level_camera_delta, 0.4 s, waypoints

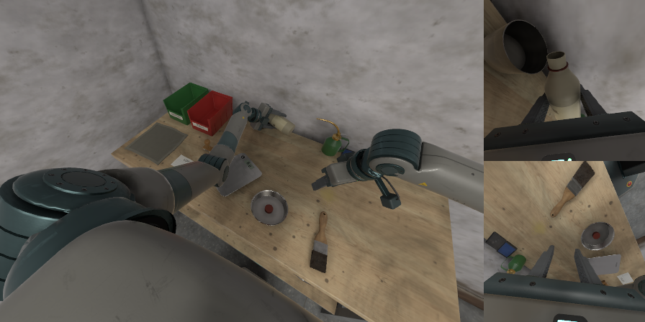R 263 500 291, -6 95 30, -98 0 -20, 52. L 205 642 768, 79 49 36, 42 -87 26, 65. Camera 724, 0 79 61, 100 0 0

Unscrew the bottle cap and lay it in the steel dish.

R500500500 L500494499494500493495
